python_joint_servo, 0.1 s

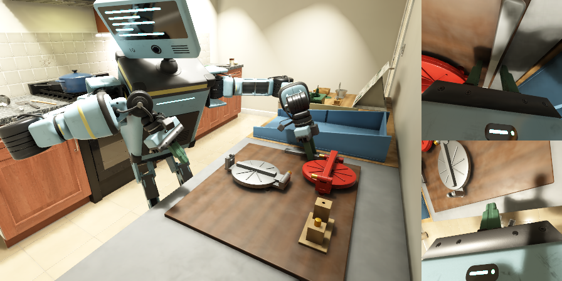R joints 116 52 -73 126 89 -72 -124, 460 -123 114, 25 45 -86, 38 -86 -34, 0. L joints 116 63 -87 106 -112 82 69, 565 373 27, 34 14 -93, -40 92 0, 40. Torso joints 362. Base. Camera 1063 -402 452, -78 49 -39, 54 84 -3
right.servo_j([2.026, 0.907, -1.281, 2.203, 1.546, -1.264, -2.171])
right.gripper.move(0.000)
left.servo_j([2.027, 1.091, -1.515, 1.852, -1.952, 1.426, 1.196])
left.gripper.move(0.040)
torso.move(0.362)
base.move(0.000, 0.000, 0.000)

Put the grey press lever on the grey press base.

left.gripper.move(0.000)
